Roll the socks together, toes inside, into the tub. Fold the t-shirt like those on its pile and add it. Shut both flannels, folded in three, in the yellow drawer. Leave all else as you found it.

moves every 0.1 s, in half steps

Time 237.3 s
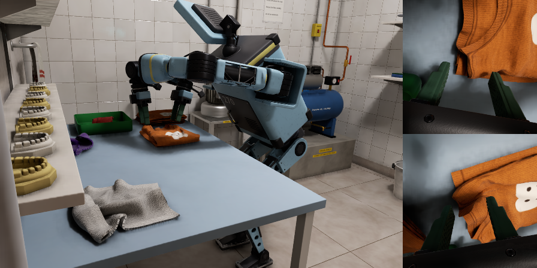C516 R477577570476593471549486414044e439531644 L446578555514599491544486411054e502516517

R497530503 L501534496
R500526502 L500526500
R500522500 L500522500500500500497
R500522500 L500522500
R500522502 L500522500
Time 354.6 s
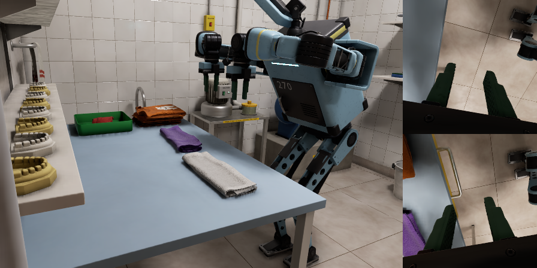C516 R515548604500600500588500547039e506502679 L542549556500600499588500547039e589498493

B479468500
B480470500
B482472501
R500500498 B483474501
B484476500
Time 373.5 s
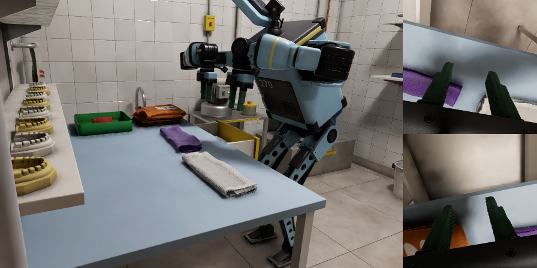C516 R509558600497600498547500412043e486517673 L535553527491599495547500412045e602506485

R482502478498500502500 L480508488502502502500
R463504455496502501500 L458516475502504502500
R454504445495502503500 L449520469502506502500
R454504445495502503500 L451520471502506502500
R456502446495502503500 L451518469501506504500
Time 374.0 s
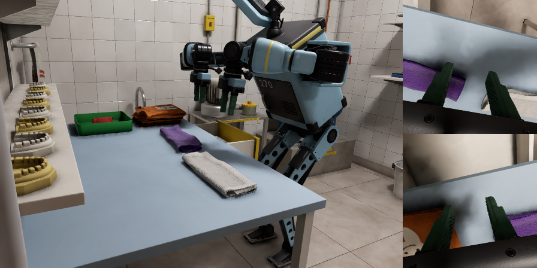C516 R500559589495600495546498411043e486518667 L525557521489599497543502410045e599509486

R456504448495502503500 L451518471501506504500
R455514453495502505500 L455524472501504504500
R455526462495502505500e505504478 L458528475503504505500
R459532465495504503500e505504477 L462530478503506503500
R457530464495504503500 L460530477502506502500
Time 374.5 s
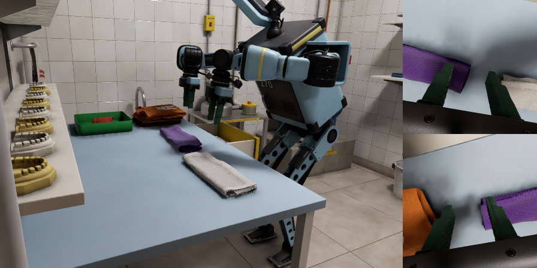C516 R488564577492599492544496410043e488518659 L513564514486599500539505408045e593513488

R457530462495502505500 L460530477502504502500
R460528467497502505500 L464528478501504504500
R476518478 L478516487
L493506494
R500500500 L500500500500500500500
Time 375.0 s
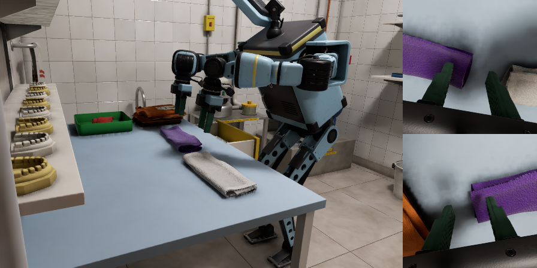C516 R481569570489599490543495410043e490521654 L506569510484599501536507407045e589516490

hold
hold
hold
R488514491495502495500 L484514497506502499497
R476528480492504490500 L469528493513504499500
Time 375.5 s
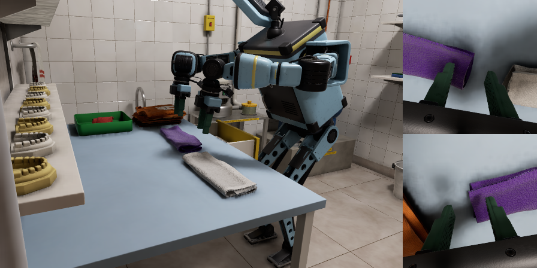C516 R479571569491599488542492409043e490521654 L504571509485599505535510407042e588516491

R471534475490504488500 L460536494515504499500
R471532473490504490497 L461534492512504501500
R472532476490504490500 L463534492513504499500
R474532478490504490500 L464532494513504499500
R484528486 L476530497508502500497
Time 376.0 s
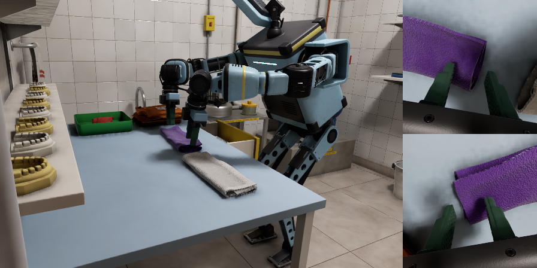C516 R472580563501598480537481409040e492527649 L494581508487598517532521407042e579522497

R495526495 L490526498502500500497
R500524500 L500524498
R500524500 L502522498
R500518500 L500516500
R500510500 L500510500
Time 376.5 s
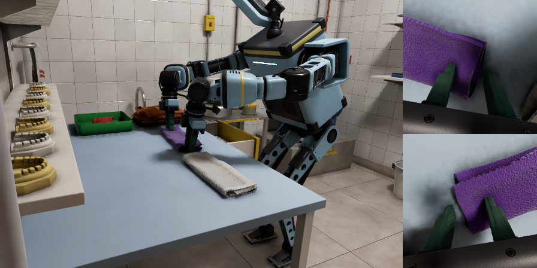C516 R471586563501598479537481409040e493531649 L494586507487598517532521407039e578525498

R500506500 L500508500
R500506500 L500508500
R500506500
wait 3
R500504500 L500502500
R500508500 L500504500
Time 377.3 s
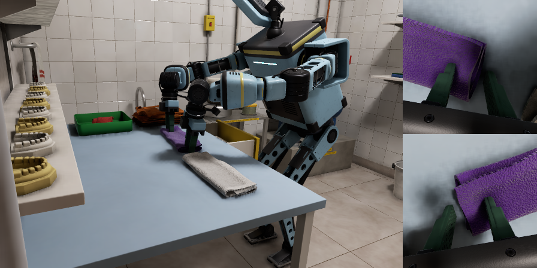C516 R471587563501598479537480409040e493531649 L494587507487598517532521407039e578526499

hold
hold
hold
R500506498498500498496 L498504502502500500497
R501504496497500497492 L497504503504502501493
R501504494495500497500 L497506505505502503500
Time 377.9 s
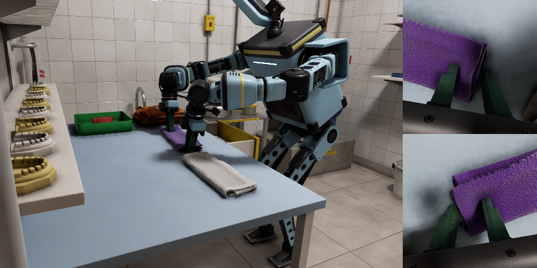C516 R472587562502598478537479409032e493532649 L493588508486597519531522408032e578526499

R501504496494500499495 L499504504505500503495
R501504496492500498500e496500509 L497504505507500504500
R501504496493500496496 L497504503508500502495
R501504494491500496500 L497504505508502502500
R501504494491500496495 L499504504508502502496
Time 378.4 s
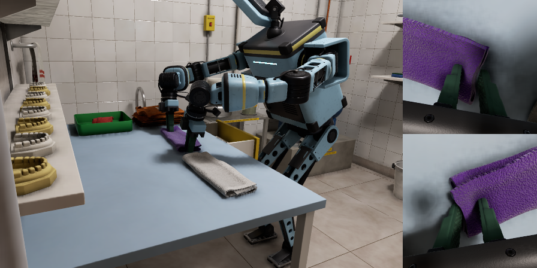C516 R472587561504596471536472411024e493532651 L493587509484596525530529409023e578527499

L499504506
R503504495498498500494 L499504504502500500495
R504504493 L497502503
R503504495498500500492 L498502502500500500493
R501502496500500498492 L499502504500500500493
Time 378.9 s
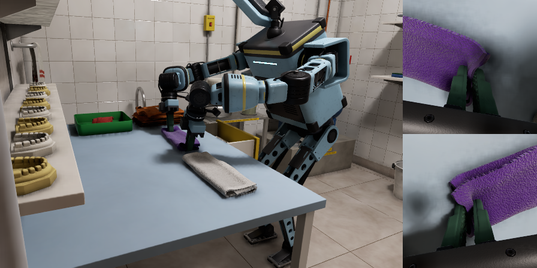C516 R472586560505595468537469413010e493533652 L493587510483595527530531410009e578527499

R500506498500500498495 L500504502
R500504498500500500495
hold
L500502500
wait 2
R502506500
hold
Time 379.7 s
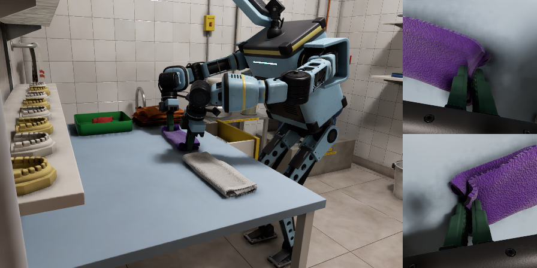C516 R473586560505595468537468413007e493533652 L493587511483595527530531410009e578527499

hold
R502502500504500499500 L500494498496494499500
R502494498506498499500 L502486500494490499500
R504480501508498502500 L504474501494492499500
R504466501507498504500 L506466501492496498500e504472491
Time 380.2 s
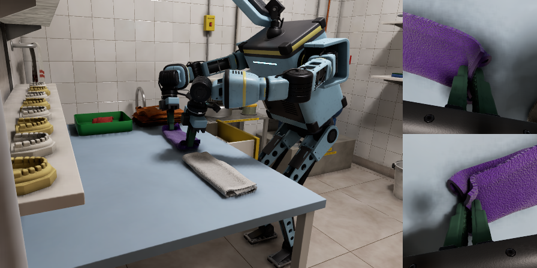C516 R473583560505596472538473412007e493531650 L493583511483596523535527410008e579526497

R505460503507500506500 L505460503492498498500
R505460503507500506500 L505460503492500498500
R503460503507500504500 L506460501492500498500
R503462503505500503500 L506462501493498496500
R502476502 L503478503
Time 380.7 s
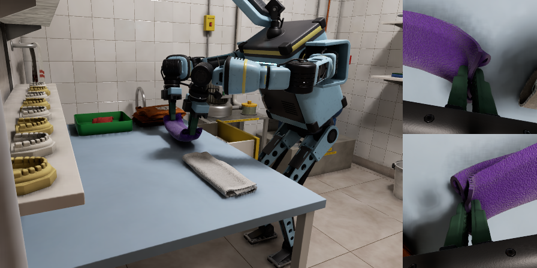C516 R474573560501597478539479410006e492525648 L495573511484598516536520409008e580519496

R500492500502500500500
hold
hold
L502500500
hold
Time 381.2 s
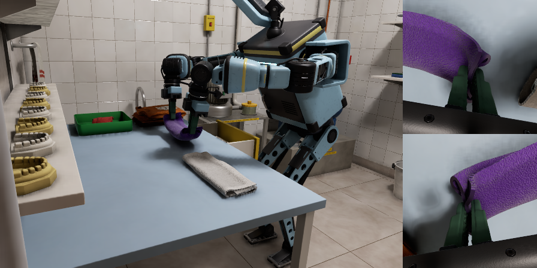C516 R474572560501598478539480410006e492524648 L495573511485598516536520409008e580518496

L500500500
hold
R505500503 L505500503
R523498515502498502500 L523498515498500502500
R541496527501498504500e486500536 L544498526496498501500
R550496533501500504500e485498540 L554496532496498501500
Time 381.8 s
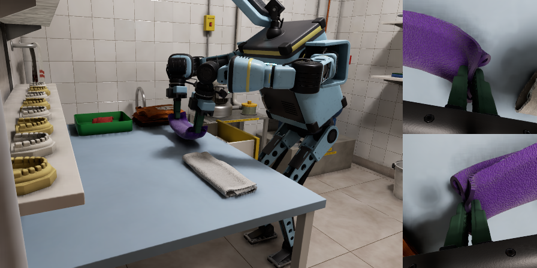C516 R480572564499598478540481410006e491525652 L501572515484598514537519409008e584518493

R552496534503500505500 L554496532
R551496531503498505500 L553496532496500501500
R551498531503498503500 L554498532496498499500
R551496531503498503500 L553496532496498499500
R548496533503498503500 L552498534496498499500
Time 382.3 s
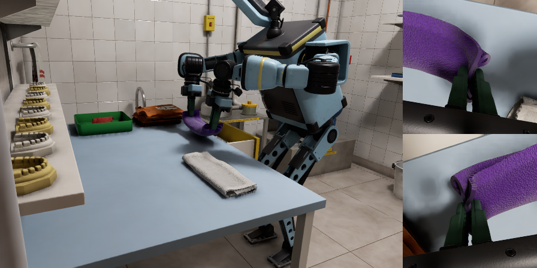C516 R494571573495598480541484410006e489525660 L515571524482598510538516409008e595517488

R545500540503498505500 L548500541496498499500
R541502548503498505500 L545502548496498499500e513494495
R538502551503498503500 L542502552496498501500e507492497
R538502551505498503500 L542502552496498501500
R539504549505498503500e496496528 L542504552496496499500
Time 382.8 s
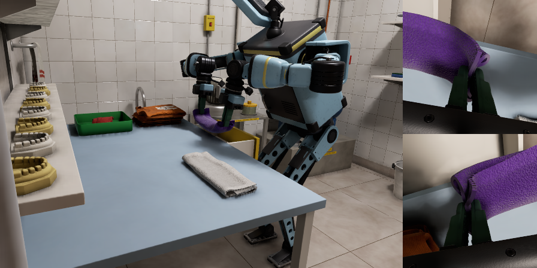C516 R505571585492598483543488411006e487526668 L528571537482598505540512409008e598517487

R539502549503498505500 L542502552494496499500
R538502551503498505500 L542502552494498499500
R534506552505498503500 L538506553496498499500
R515510554505500503500 L518512557494498499500
R495516560505500503500 L499516561494498499500
